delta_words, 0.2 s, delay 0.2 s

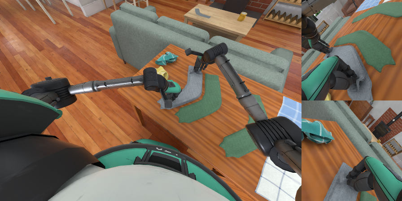R 266 469 465, 1 100 1, 27 -1 96, 0, tips 14 39 125, 22 50 125, 5 50 125, -12 46 122, -28 48 109. L 93 469 258, 1 100 -1, -91 0 -41, 0, tips 14 -43 124, 21 -52 126, 2 -49 126, -12 -47 122, -28 -49 109. Base. Head 15 55. Camera 1278, -3 88 47, 100 3 0

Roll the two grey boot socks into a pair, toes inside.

R left 3 down 5 away 2 tipaway 0t506534482i497480491m500492495r500500500l500500500 L left 2 down 5 away 2 tipaway 0t506468483i498522490m502510495r500500500l500500500 B500500500
